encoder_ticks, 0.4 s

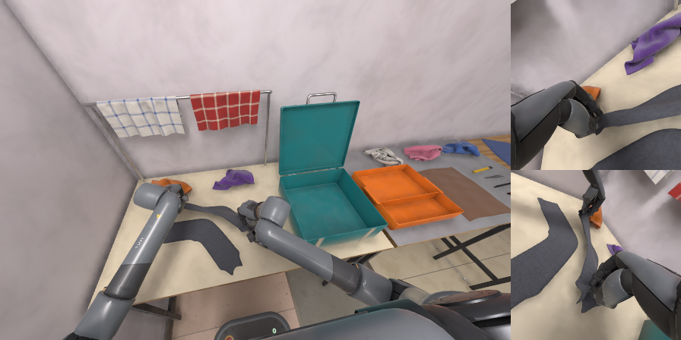R joints 6 30 -46 121 10 -67 24, 450 -41 71, 0 0 -100, 84 54 0, 0, tips 18 44 120, 24 57 123, 6 56 123, -13 54 121. L joints 10 22 -19 101 8 -68 28, 590 227 72, 1 0 -100, -100 -2 -1, 0, tips 17 -42 121, 24 -57 124, 6 -56 123, -13 -53 121. Torso joints 725. Base. Head -10 45. Camera 130 -14 682, 70 -12 -71, -17 -98 0
2111,2391,1526,3427,2166,1289,2326,0,18,44,120,24,57,123,6,56,123,-13,54,121,2159,2302,1828,3198,2139,1273,2366,0,17,-42,121,24,-57,124,6,-56,123,-13,-53,121,725,0,0,2048,1935,2561

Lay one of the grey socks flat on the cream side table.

2114,2375,1507,3472,2142,1233,2347,0,19,49,118,24,51,121,6,55,122,-14,55,121,2132,2325,1856,3269,2164,1230,2350,1,19,-51,118,23,-50,122,6,-54,122,-13,-53,121,725,0,0,2048,1935,2561
